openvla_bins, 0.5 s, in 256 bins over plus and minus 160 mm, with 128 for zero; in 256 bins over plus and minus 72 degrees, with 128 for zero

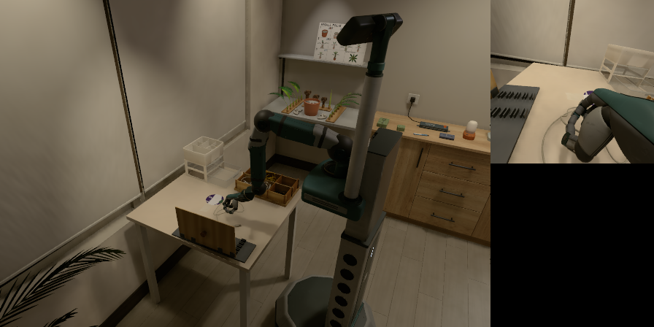R -97 256 1734, -41 90 17, -61 -41 68, 0, tips 18 38 107, 20 50 107, 6 45 63. Base. Camera 1151, 0 -86 -51

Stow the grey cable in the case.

130 99 117 138 124 106 0 128 128 128 128 128 128 128 128 128 128 128 128
